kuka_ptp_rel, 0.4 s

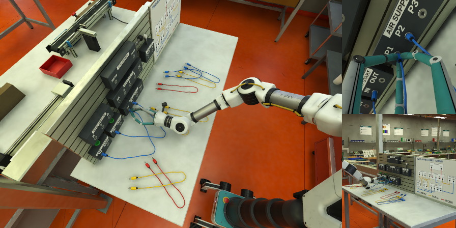R joints 49 38 -90 66 -52 -44 -45, 810 -254 80, 99 -5 -14, -14 1 -99, 7, tips 0 -9 198, 9 4 199, -8 6 199. Torso joints 476. Base. Camera 471 135 899, 14 -47 -87, -95 -32 2

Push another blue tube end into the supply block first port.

PTP_REL {A1 0.90, A2 -1.93, A3 0.16, A4 -4.13, A5 -0.87, A6 2.17, A7 1.67}
GRIP(10.5)
SET_thumb({thumb_x 0.0, thumb_y 3.4, thumb_z -1.2})
SET_index({index_x -4.0, index_y -1.7, index_z -2.6})
SET_middle({middle_x 4.2, middle_y -2.1, middle_z -2.3})
